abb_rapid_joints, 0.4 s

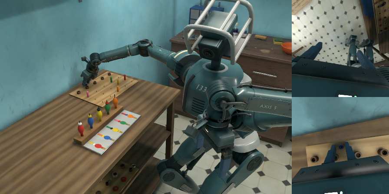R joints 99 74 -112 66 -104 57 47, 507 -669 31, 33 -37 -87, -74 -67 0, 30. L joints 25 126 1 117 133 -98 23, 270 379 281, 0 0 -100, 0 -100 0, 110. Torso joints 245. Base. Camera 611 828 822, -27 -80 -53, -94 33 -2
T_ROB_R: MoveAbsJ [98.6,74.4,-111.7,65.7,-103.8,56.7,46.6], vmax, fine, tool0;
T_ROB_R: g_MoveTo 29.5;
T_ROB_L: MoveAbsJ [24.7,126.4,1.0,117.3,133.1,-97.6,22.6], vmax, fine, tool0;
T_ROB_L: g_MoveTo 110.0;
Set_torso [244.5];
Set_base [0.0,0.0,0.0];

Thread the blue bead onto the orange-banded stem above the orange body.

T_ROB_R: MoveAbsJ [97.5,73.7,-111.8,64.3,-103.1,55.4,46.2], vmax, fine, tool0;
Set_base [-0.2,-0.1,0.0];
